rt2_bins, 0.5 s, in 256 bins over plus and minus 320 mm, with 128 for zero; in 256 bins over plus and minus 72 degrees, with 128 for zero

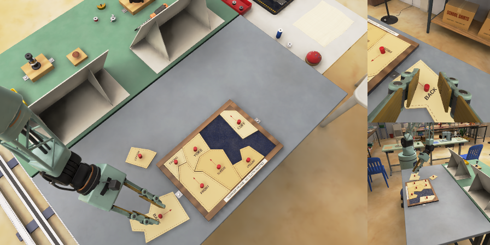R 372 -392 82, -32 -67 -68, -90 43 0, 42. Base. Camera 208 -509 1121, 42 -1 -91, -8 -100 -3

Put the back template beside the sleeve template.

0 127 125 113 128 128 128 209 128 128 128
